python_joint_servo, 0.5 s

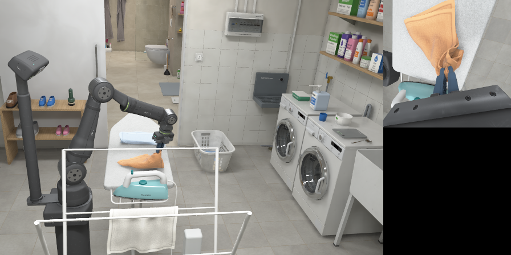R joints -19 26 87 12 77 -103, 459 199 1014, -21 14 -97, 86 49 -12, 6. Camera 296 -1569 1928, 17 90 -39, 98 -16 7
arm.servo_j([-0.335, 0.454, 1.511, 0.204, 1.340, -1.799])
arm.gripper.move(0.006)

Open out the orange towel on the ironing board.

arm.servo_j([-0.198, 0.515, 1.646, 0.306, 1.196, -2.300])
